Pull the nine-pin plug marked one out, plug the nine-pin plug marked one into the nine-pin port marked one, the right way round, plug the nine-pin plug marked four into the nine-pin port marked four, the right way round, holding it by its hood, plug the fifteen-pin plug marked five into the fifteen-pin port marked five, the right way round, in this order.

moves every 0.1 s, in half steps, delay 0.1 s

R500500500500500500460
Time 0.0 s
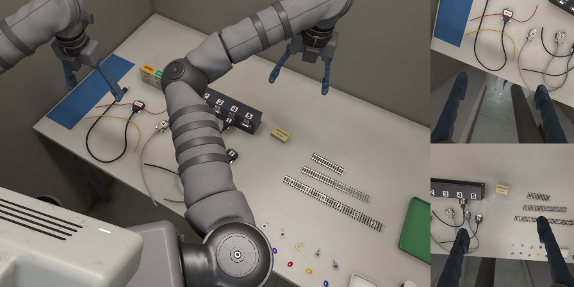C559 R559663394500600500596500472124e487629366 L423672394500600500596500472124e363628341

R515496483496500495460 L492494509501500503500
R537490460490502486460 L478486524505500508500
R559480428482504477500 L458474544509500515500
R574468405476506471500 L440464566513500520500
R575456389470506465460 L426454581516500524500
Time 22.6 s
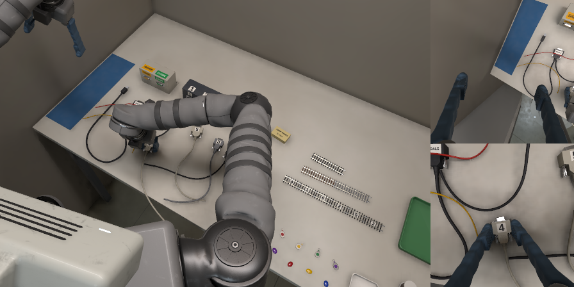C559 R449740392506597525597501476031e525654366 L395655424468593519590536476124e377619343

R531392507498512499500
R555396511498514499500e553438495
R586420517498514499500e576454484
R609448521498514499500
R624474524501514498500
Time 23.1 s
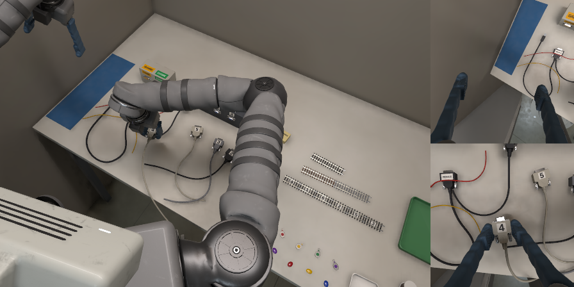C559 R459718394508597524595501468031e538641365 L395655424468593519590536476124e376619343

R629490524501514498500
R631496525501514498500
R632500526500514500500
R632502526498512499500
R632506524498512499500
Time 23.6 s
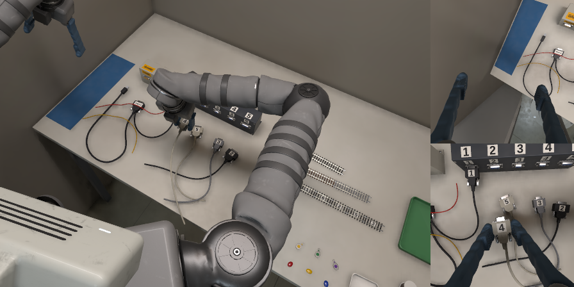C559 R483716399510597524592501460031e555639357 L395655424468593519590536476124e376619343

R626518525500512500500
R618536522501514498500
R593558518501514498500
R563574513501512498500
R536574513
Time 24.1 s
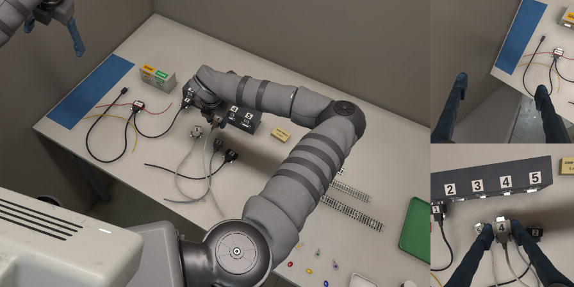C559 R509721404512597522587500451031e570640347 L395655424468593519590536476124e376619343

R523566517
R517544522
R516524524
R512508519
hold
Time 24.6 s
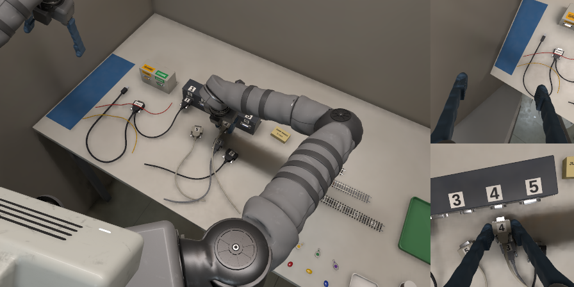C559 R515733408513597522586500449031e570645346 L395655424468593519590536476124e377619343

R502500504
hold
hold
hold
R501500503
R503500507
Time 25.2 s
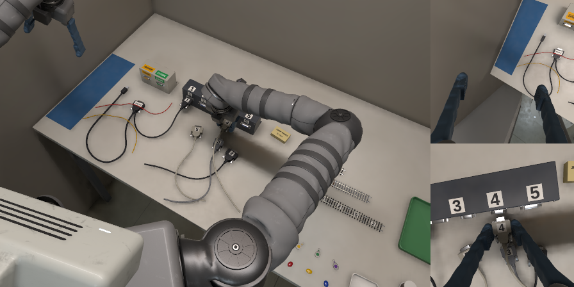C559 R516733410513597523586500449031e570645346 L395655424468593519590536476124e377619343

R505500510497498501500
R506500513
R509500515
R510500518
R510500518
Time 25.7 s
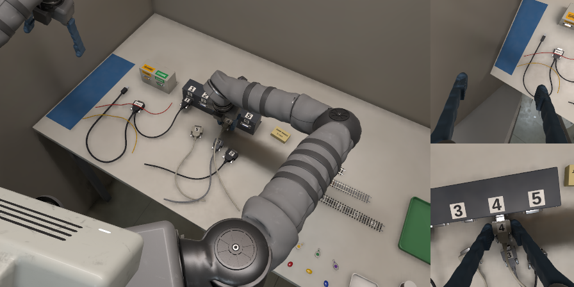C559 R517734411513597521586500449031e569645347 L395655424468593519590536476124e377619343

R512500519
R510500518
R508500514
R502500504
R498500496
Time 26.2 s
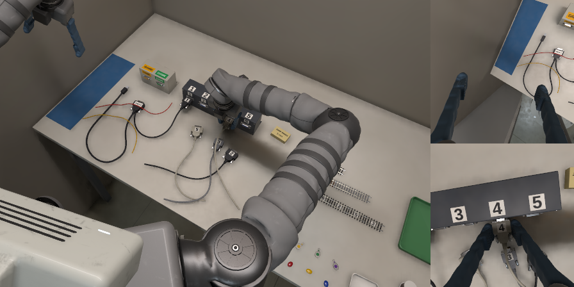C559 R517734412513597520586500449031e569645347 L395655424468593519590536476124e377619343

R496500495
hold
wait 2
R496500495500500500510
hold
hold
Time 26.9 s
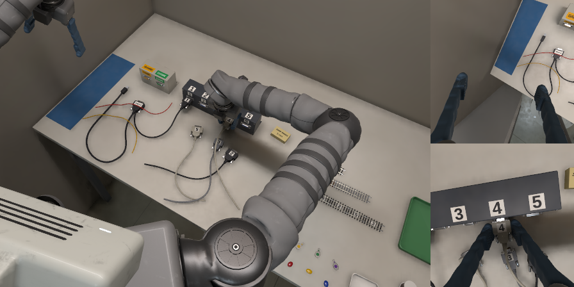C559 R517734412513597522586500449031e569645347 L395655424468593519590536476124e377619343

hold
hold
hold
R500490500
R502470501
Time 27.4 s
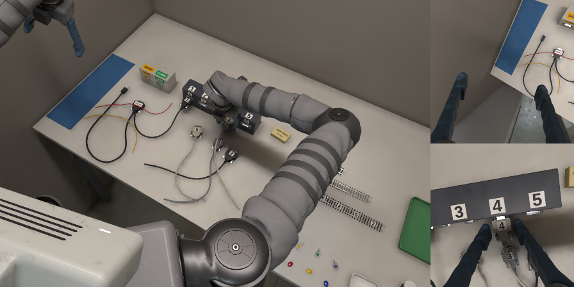C559 R517734412513597522586500449042e569646347 L395655424468593519590536476124e376619343

R487458499500496500514
R460454496500486500500
R432466492500476500500
R409480490500470500500
R400500487500468500500
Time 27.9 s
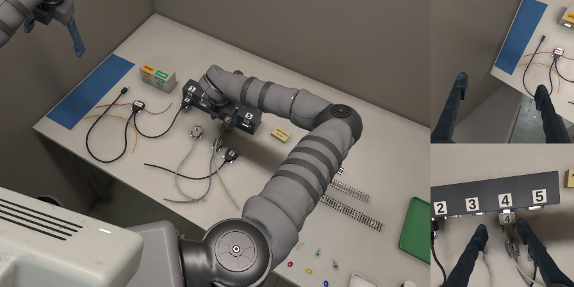C559 R512726411512597523589500455056e568642348 L395655424468593519590536476124e377619343

R398520486500466500500
R410534489500468500500
R430546491500472500500
R457540494500480500500
R479526496
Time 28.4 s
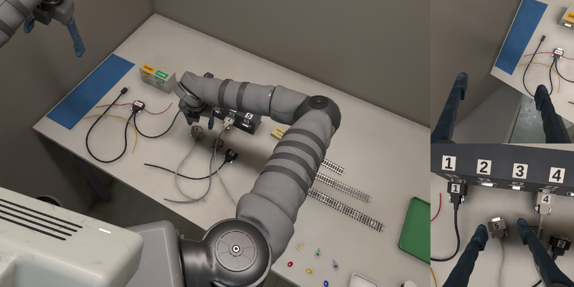C559 R492730409506597525597500476056e559645354 L395655424468593519590536476124e377619343

hold
R497502501
hold
hold
R502522501501498503500e503520495
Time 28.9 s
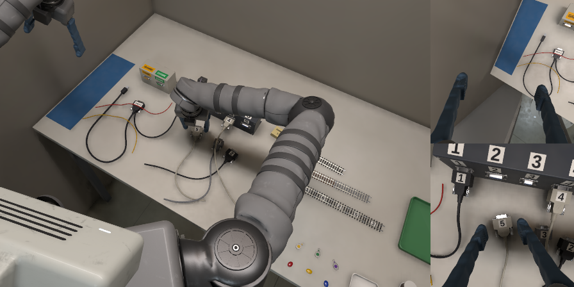C559 R489733408505597525598500481056e557646355 L395655424468593519590536476124e377619343

R502542501
R502552501
R500544500
R500528500
R500516500
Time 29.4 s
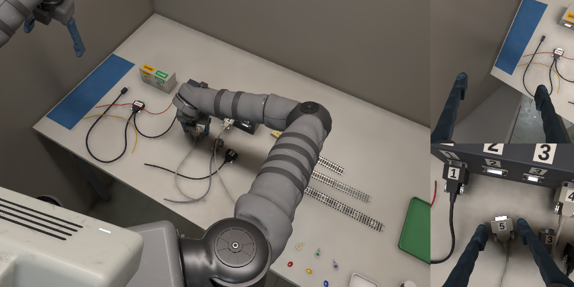C559 R489741409504597525598501482056e556651355 L395655424468593519590536476124e377619343

hold
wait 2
R500500500500500500460
R500500500500500500460
R502500501500500500460
hold
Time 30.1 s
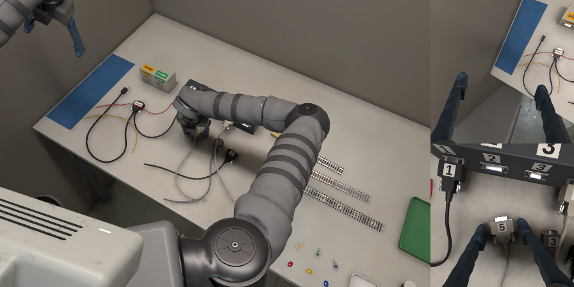C559 R489742409504597525598501482056e556652355 L395655424468593519590536476124e377619343

R500500500500500500460
R500500500500500500460
hold
hold
R500488500
R500468500
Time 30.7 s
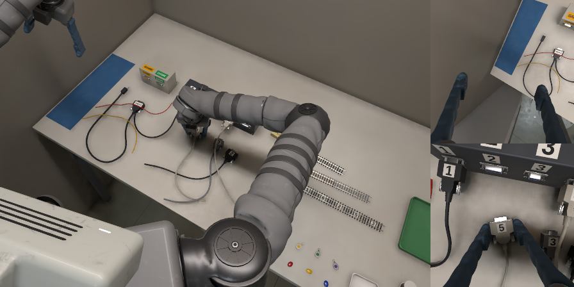C559 R489742409504597526598501482039e556652355 L395655424468593519590536476124e377619343

R500436500500504500500
R500406500500510500500
R508382498500516500500
R521370492498520499500
R550380484498520499500
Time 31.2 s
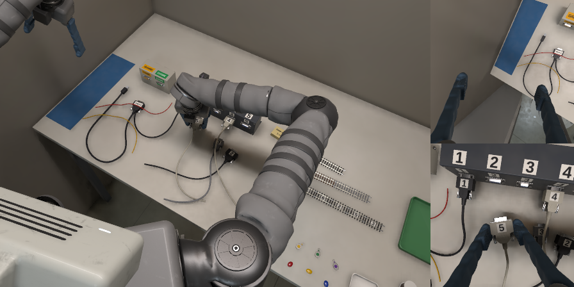C559 R490726408505596526597501477039e558645355 L395655424468593519590536476124e377619343

R583404474498522499500
R612440464498522499500
R630474459498522499500
R630514459498522499500
R618550463501522498500
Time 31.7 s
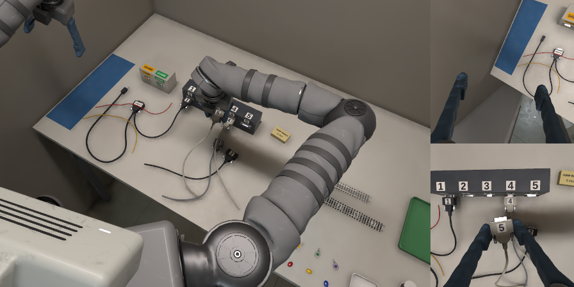C559 R510710402509597525592501462039e572635345 L395655424468593519590536476124e376619343

R591582472501520498500
R558598482501518498500
R532596494500514500500
R519582507
R515558517500504500500
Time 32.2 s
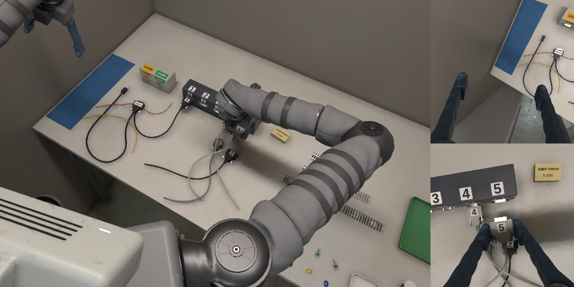C559 R525727398513596523586500450039e581641335 L395655424468593519590536476124e376619343

R516534527
R514514523
R509504515
hold
hold
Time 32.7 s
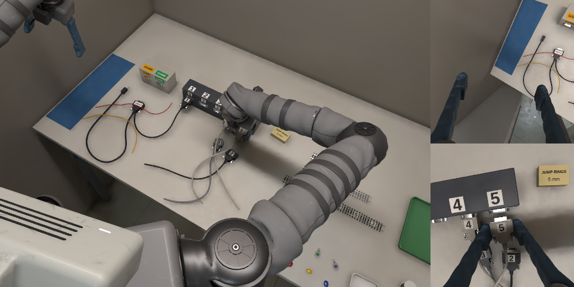C559 R528733402513596523586500449039e580644336 L395655424468593519590536476124e377619343

hold
R502500504
R505500508
R507498511
R507498511
R508498514
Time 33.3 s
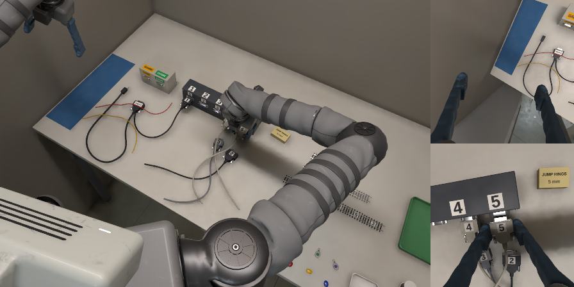C559 R529734403513596523586500449039e580644336 L395655424468593519590536476124e377619343

R510500518
R512500519503500499500
R512500522
hold
R510500518
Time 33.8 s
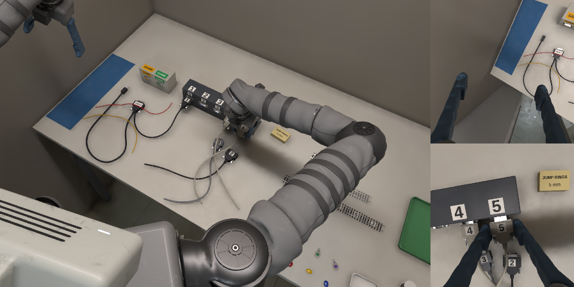C559 R529733404513597522586500449039e579644337 L395654424468593519590536476124e377619343

R506500509
R500500500
hold
hold
R498498499
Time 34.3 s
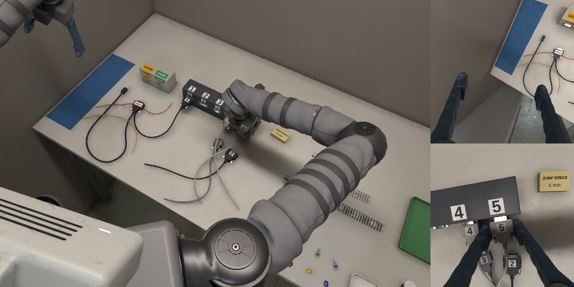C559 R529734405513596523586501449039e580644337 L395655424468593519590536476124e377619343

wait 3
R495498492
R491498487
hold
R494498491
R500498500
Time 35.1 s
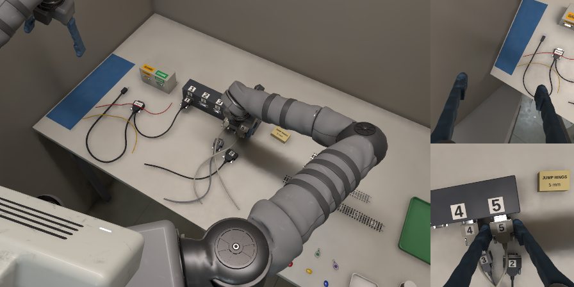C559 R528733403513596524586501449039e580644336 L395655424468593519590536476124e377619343

R509502513
R511500516
R513500520
R514500523
R515500526
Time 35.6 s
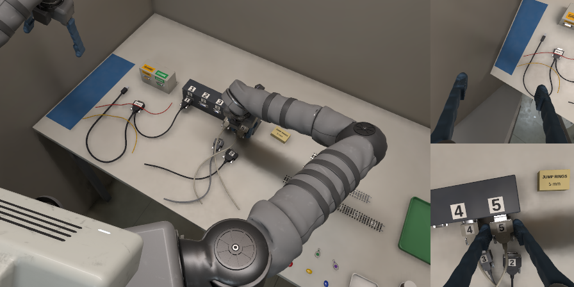C559 R529733404513597522586501449039e580644337 L395655424468593519590536476124e377619343

hold
R512500522
R505500508
R498500496
R496500495
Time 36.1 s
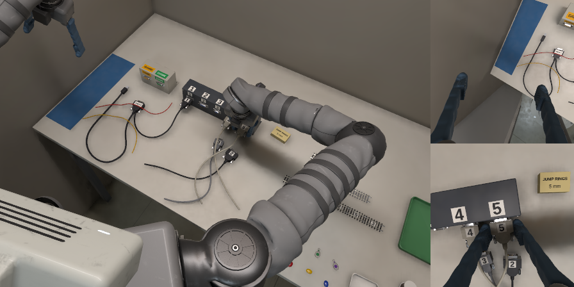C559 R530733405513597522586500449039e579644337 L395655424468593519590536476124e377619343

hold
hold
R496498495499500502500
hold
hold
hold
R496500495499500502510
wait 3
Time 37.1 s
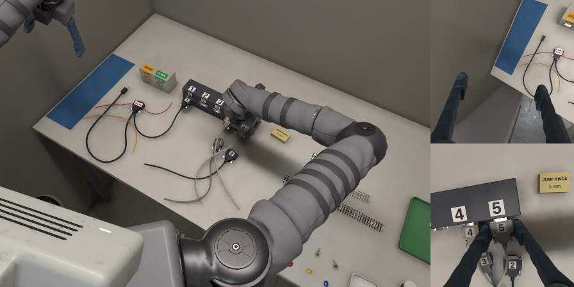C559 R530733405513596523586501449039e580644336 L395655424468593519590536476124e377619343

hold
R499500497500500500500
R502490501
R502472501
R498444496
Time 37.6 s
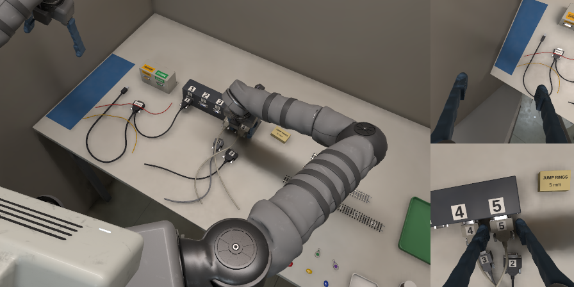C559 R529733405513596523586501449050e580644336 L395655424468593519590536476124e377619343

R491418485
R482406472500500500540
R477410465500500500540
R481434467498500499540
R488462478498500499540
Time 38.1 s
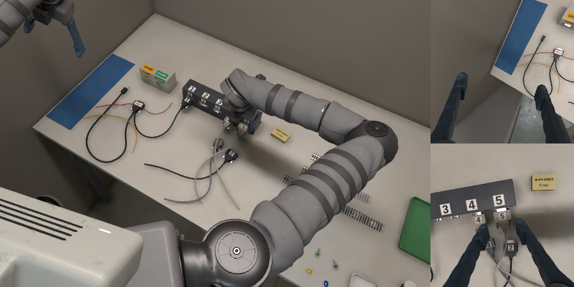C559 R527718401513596524586501449050e582639334 L395655424468593519590536476124e377619343

R495486490498500499540
R498496499500500500540
R500500500500500500537
hold
hold
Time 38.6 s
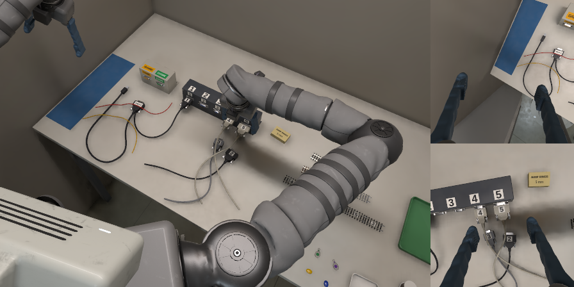C559 R525713398513596524586501449091e583637333 L395655424468593519590536476124e377619343

hold
hold
hold
hold
hold
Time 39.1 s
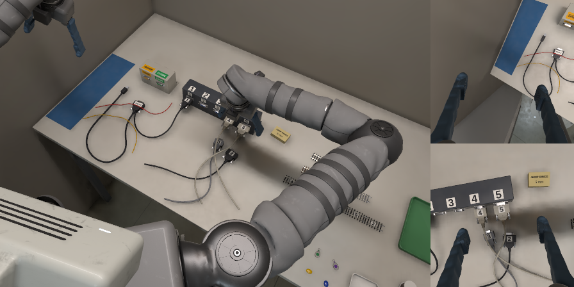C559 R526713398513596524586501449123e583637333 L395655424468593519590536476124e377619343

hold
hold
hold
hold
hold
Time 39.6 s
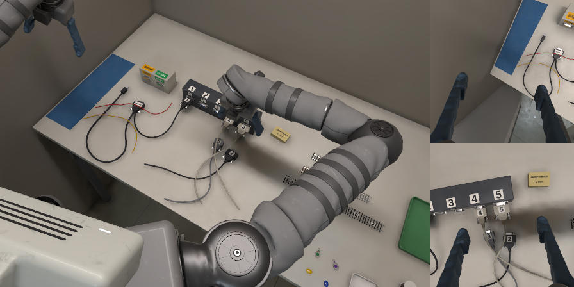C559 R526713398513596524586501449123e583637333 L395655424468593519590536476124e377619343

done
